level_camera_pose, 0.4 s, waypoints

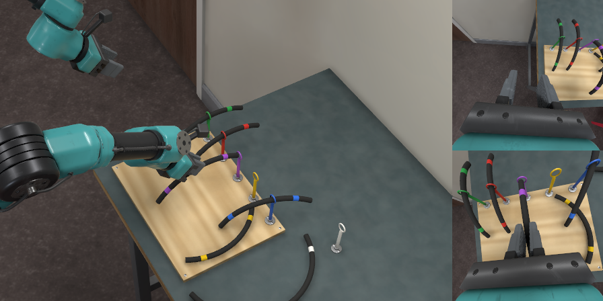R -30 1384 1095, 58 74 34, 51 0 -86, 11. L -237 1287 1327, 65 71 28, 39 0 -92, 38. Camera 2328, 2 77 64, 100 -3 0
R492846524558574534551500414011 L441822582565571528539500408038

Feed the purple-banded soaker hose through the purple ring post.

R495847525558574534551500414000
